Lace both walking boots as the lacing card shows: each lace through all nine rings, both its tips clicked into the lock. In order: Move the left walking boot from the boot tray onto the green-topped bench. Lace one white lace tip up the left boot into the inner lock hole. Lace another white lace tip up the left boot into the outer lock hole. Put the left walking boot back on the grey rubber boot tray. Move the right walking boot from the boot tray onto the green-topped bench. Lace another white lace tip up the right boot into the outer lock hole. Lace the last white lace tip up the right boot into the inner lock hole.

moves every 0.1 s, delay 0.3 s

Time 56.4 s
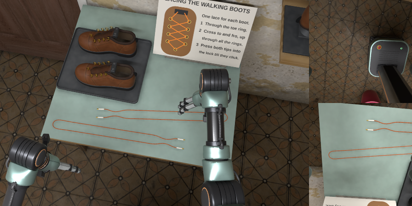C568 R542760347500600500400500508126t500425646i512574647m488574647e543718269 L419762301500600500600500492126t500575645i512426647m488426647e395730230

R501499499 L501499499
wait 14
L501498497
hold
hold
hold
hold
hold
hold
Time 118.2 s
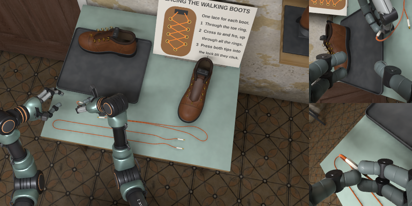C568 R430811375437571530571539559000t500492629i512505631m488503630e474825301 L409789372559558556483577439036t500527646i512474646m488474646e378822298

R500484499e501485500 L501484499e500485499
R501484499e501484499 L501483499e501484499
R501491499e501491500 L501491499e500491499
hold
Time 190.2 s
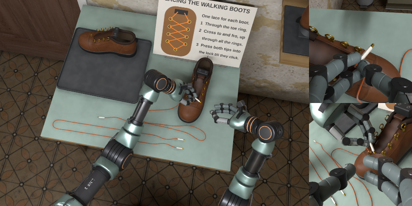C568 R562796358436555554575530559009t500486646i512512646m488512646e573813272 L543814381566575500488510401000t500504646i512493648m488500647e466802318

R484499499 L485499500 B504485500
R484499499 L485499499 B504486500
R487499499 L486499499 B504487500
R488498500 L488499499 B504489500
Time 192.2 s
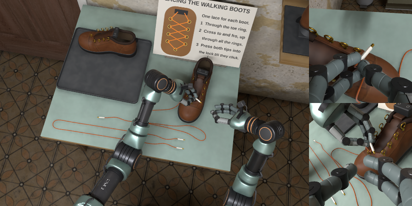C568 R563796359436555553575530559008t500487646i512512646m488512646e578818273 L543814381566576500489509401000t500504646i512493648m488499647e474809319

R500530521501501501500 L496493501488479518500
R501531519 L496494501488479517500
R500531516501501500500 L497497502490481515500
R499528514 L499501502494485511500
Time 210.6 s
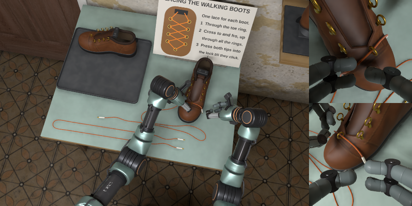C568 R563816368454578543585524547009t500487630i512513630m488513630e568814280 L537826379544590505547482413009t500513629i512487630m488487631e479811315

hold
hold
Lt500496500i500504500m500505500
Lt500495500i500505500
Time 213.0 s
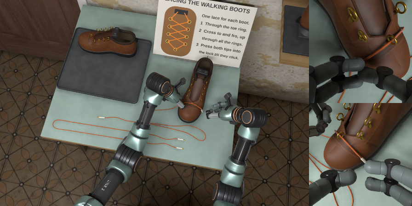C568 R563816368454578543585524547009t500487630i512513630m488513630e568814280 L531826382543590505547482413000t500505629i512496630m488496631e475812317

hold
hold
hold
hold
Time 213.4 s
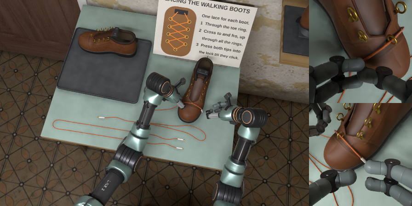C568 R563816368454578543585524547009t500487630i512513630m488513630e568814280 L531826382542590505547482413000t500505629i512496630m488496630e475812317

hold
hold
hold
hold
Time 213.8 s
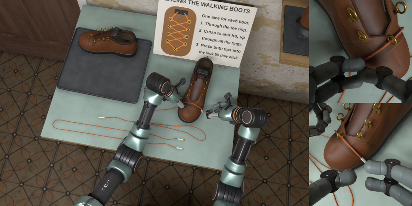C568 R563816368454578543585524547009t500487630i512513630m488513630e568814280 L531826382543590505547482413000t500505629i512496630m488496630e475812317

hold
hold
hold
hold
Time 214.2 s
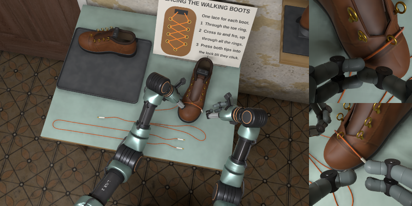C568 R563816368454578543585524547009t500487630i512513630m488513630e568814280 L531826382543590505547482413000t500505629i512496630m488496630e475812317

hold
hold
hold
hold
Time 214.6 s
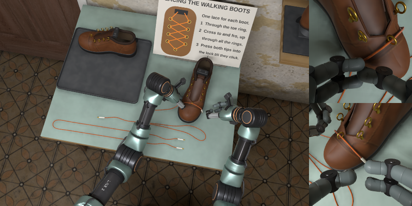C568 R563816368454578543585524547009t500487630i512513630m488513630e568814280 L531826382543590505547482413000t500505629i512496630m488496630e475812317

hold
hold
hold
hold
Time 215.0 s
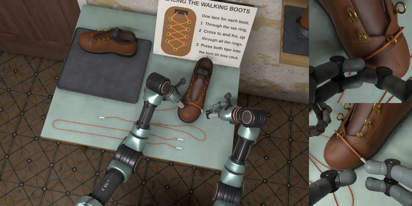C568 R563816368454578543585524547009t500487630i512513630m488513630e568814280 L531826382543590505547482413000t500505629i512496630m488496630e475812317

hold
hold
hold
hold
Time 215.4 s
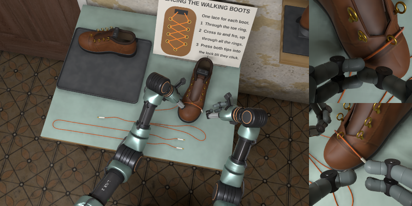C568 R563816368454578543585524547009t500487630i512513630m488513630e568814280 L531826382543590505547482413000t500505629i512496630m488496630e475812317

hold
hold
hold
hold
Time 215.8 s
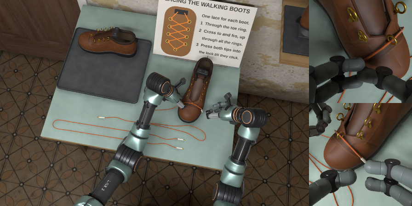C568 R563816368454578543585524547009t500487630i512513630m488513630e568814280 L531826382543590505547482413000t500505629i512496630m488496630e475812317

hold
hold
hold
hold
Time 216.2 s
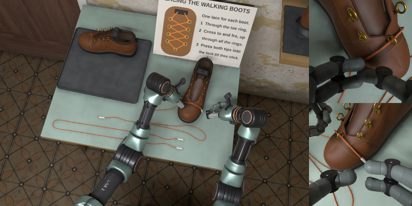C568 R563816368454578543585524547009t500487630i512513630m488513630e568814280 L531826382543590505547482413000t500505629i512496630m488496630e475812317

hold
hold
hold
hold
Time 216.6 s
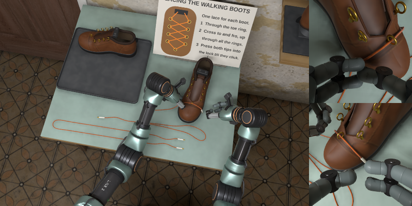C568 R563816368454578543585524547009t500487630i512513630m488513630e568814280 L531826382543590505547482413000t500505629i512496630m488496630e475812317

hold
hold
hold
hold
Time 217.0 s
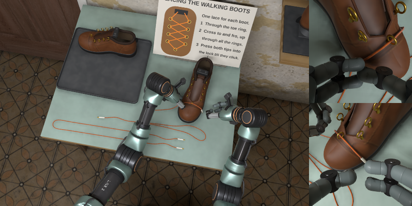C568 R563816368454578543585524547009t500487630i512513630m488513630e568814280 L531826382543590505547482413000t500505629i512496630m488496630e475812317

hold
hold
hold
hold
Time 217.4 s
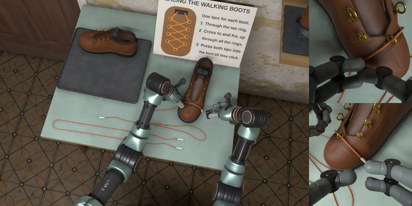C568 R563816368454578543585524547009t500487630i512513630m488513630e568814280 L531826382543590505547482413000t500505629i512496630m488496630e475812317

hold
hold
hold
hold
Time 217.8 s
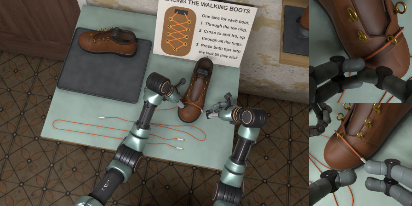C568 R563816368454578543585524547009t500487630i512513630m488513630e568814280 L531826382543590505547482413000t500505629i512496630m488496630e475812317

hold
hold
hold
hold
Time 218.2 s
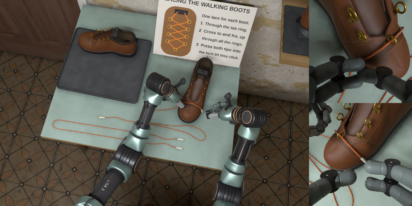C568 R563816368454578543585524547009t500487630i512513630m488513630e568814280 L531826382543590505547482413000t500505629i512496630m488496630e475812317

hold
hold
L499496499
L499494499t500502500i500498500m500498500
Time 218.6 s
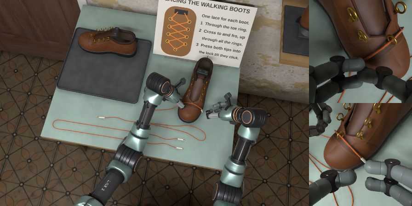C568 R563816368454578543585524547009t500487630i512513630m488513630e568814280 L531826382543590505547482413000t500505629i512496630m488496630e475812317

L502493498500500499500t500507500i500493500m500494500
L507495496500500498500t500509500i500491500m500492500
L512496494501501496500
L513499493501501496500
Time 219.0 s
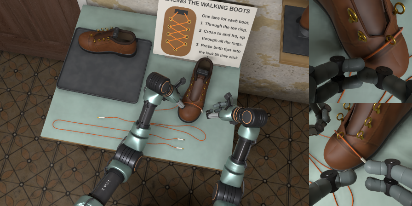C568 R563816368454578543585524547009t500487630i512513630m488513630e568814280 L531825382543590505547482413000t500506629i512496630m488495630e475811317

L512502494
L509503496499500500500
L506504498
L503503499
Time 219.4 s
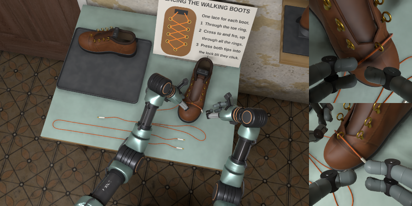C568 R563816368454578543585524547009t500487630i512513630m488513630e568814280 L536824380547588505545481413009t500514629i512488630m488488630e477812315

hold
hold
hold
L500501499500500501500
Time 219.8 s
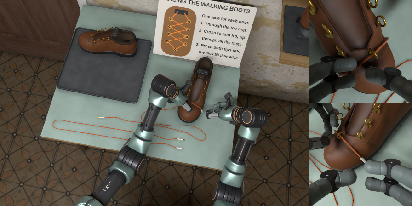C568 R563816368454578543585524547009t500487630i512513630m488513630e568814280 L538826379546589504545480413009t500514629i512487630m488488630e478812315

L501503499
L502504499i500500501
L502504499
hold
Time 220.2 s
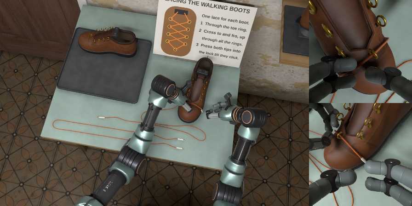C568 R563816368454578543585524547009t500487630i512513630m488513630e568814280 L538827379546589504546480413009t500514629i512487630m488488630e478812315

hold
Lm500499501
hold
hold
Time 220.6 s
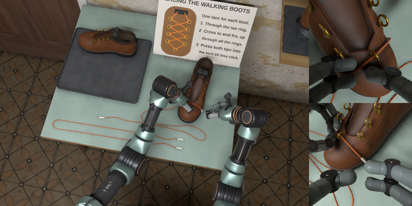C568 R563816368454578543585524547009t500487630i512513630m488513630e568814280 L538828379546589504546481413009t500514629i512487631m488488630e478812314

Lt500496500i500505499m500503501
Lt500495501i500505500m500504501
Li500505500
Lt500496500i500505500m500500501
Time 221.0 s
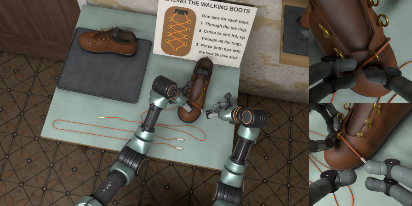C568 R563816368454578543585524547009t500487630i512513630m488513630e568814280 L538828379545589504546481413009t500514629i512488631m488488630e478812314

Lt500496500i500506500m500499500
Lt500496500i500506500
Lt500496500i500506499
Lt500496500
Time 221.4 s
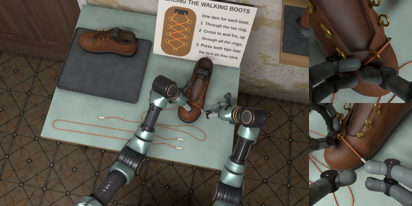C568 R563816368454578543585524547009t500487630i512513630m488513630e568814280 L538828379545589504546481413001t500509630i512492631m488490631e478812314

Lt500496500
Lt500499499i500503498m500501500
Lt500497497i500505497m500503499
Lt500496496i500507496m500504498
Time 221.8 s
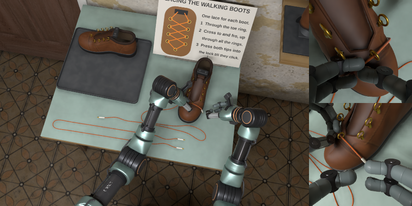C568 R563816368454578543585524547009t500487630i512513630m488513630e568814280 L538828379545589504546481413000t500505630i512496632m488489630e478812314

Lt500496497
L500499498i500506497
L499498498
L496496499m500501500
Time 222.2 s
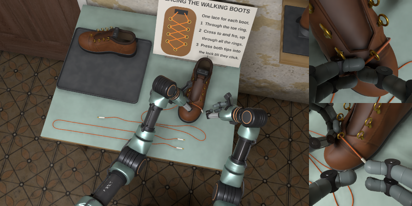C568 R563816368454578543585524547009t500487630i512513630m488513630e568814280 L538828379545589504546480413000t500505629i512497631m488491629e478812314

L494495500
L494495501
L495496501
Lt500497498i500505497m500499500
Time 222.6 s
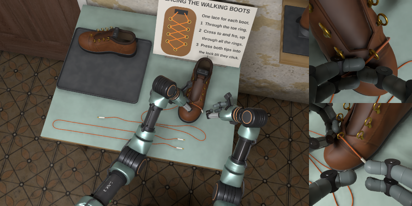C568 R563816368454578543585524547009t500487630i512513630m488513630e568814280 L538827379545589504546480413000t500505629i512497632m488492629e478812314

Lt500498499i500504498m500498501
hold
hold
hold
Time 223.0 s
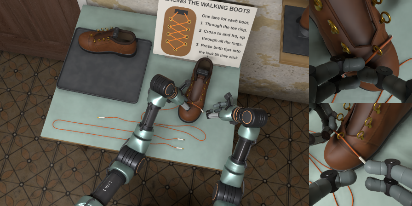C568 R563816368454578543585524547009t500487630i512513630m488513630e568814280 L536826380545589504546480413000t500505630i512497632m488492629e477812315

hold
hold
hold
hold
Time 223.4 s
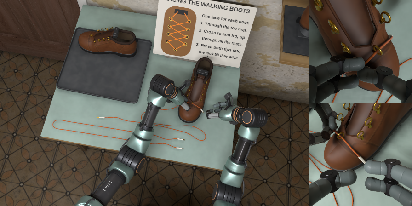C568 R563816368454578543585524547009t500487630i512513630m488513630e568814280 L536826380545589504546480413000t500505630i512497632m488491630e477812315

L498499499
L496499500
L493499501
L491499501
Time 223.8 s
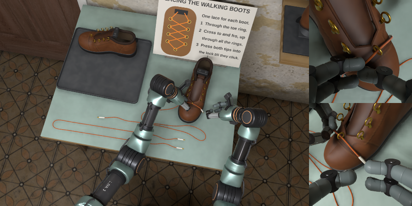C568 R563816368454578543585524547009t500487630i512513630m488513630e568814280 L536826380545589504546480413000t500505630i512497632m488491630e477812315

L491499501
L491499501
L493499501
L495500501
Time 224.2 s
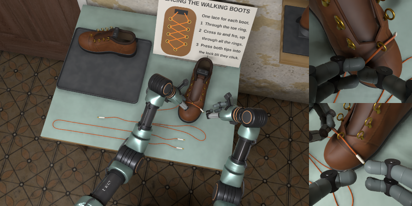C568 R563816368454578543585524547009t500487630i512513630m488513630e568814280 L534826381546589504546480413000t500505630i512497632m488491630e475812316

L497499500
hold
hold
hold
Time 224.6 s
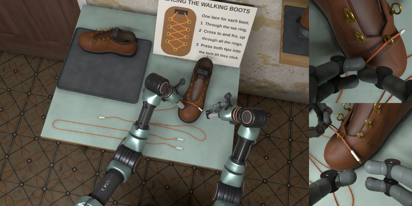C568 R563816368454578543585524547009t500487630i512513630m488513630e568814280 L531826382546589504546480413000t500505630i512497632m488491630e474813317

hold
R498503499498501501500
R496507499494502503500
R493512500490504505500
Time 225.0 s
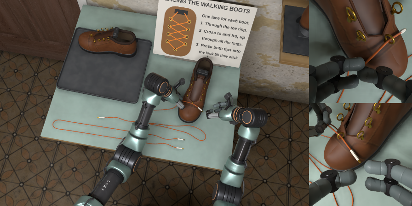C568 R563816368454578543585524547009t500487630i512513630m488513630e568814280 L531826382545589504546480413000t500505630i512497632m488491630e474813317

R491516501488505506500
R490518502489504505500
R490517503491503504500
R491512502495502502500
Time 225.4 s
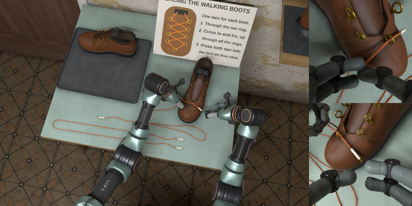C568 R561820368451579537585533541009t500487630i512513630m488513630e567813281 L531826382545589504546480413000t500505630i512497632m488491630e474813317

R493509502
R496505501
R498502500
hold
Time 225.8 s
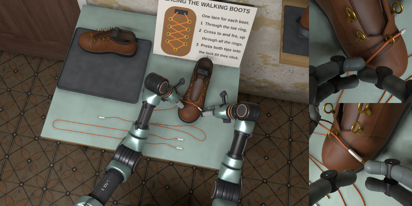C568 R557827369448580530584542534009t500487630i512513630m488513630e565812282 L531826382545589504546480413000t500505630i512497632m488491630e474813317

hold
hold
R498501500
R497504501500500499500
